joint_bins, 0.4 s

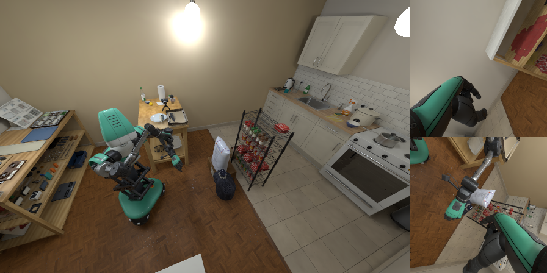R joints 124 10 -59 73 84 -98 -56, 536 33 1239, 69 -22 -69, -16 88 -44, 72, tips 15 -12 123, 15 105 124, 6 43 74, -10 40 66, -21 40 59. L joints 75 51 -64 119 39 -47 9, 589 64 954, 61 0 -79, -46 81 -36, 14, tips 16 -26 125, 15 -67 126, 7 -44 75, -10 -40 66, -22 -39 59. Torso joints 184. Base. Camera 992 -610 1978, -21 74 -63, 95 31 5

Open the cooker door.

128 128 128 128 128 128 128 190 128 128 128 128 128 128 128 128 128 128 128 128 128 128 128 128 128 128 128 128 128 128 37 128 128 128 128 128 128 128 128 128 128 128 128 128 128 128 128 159 132 138
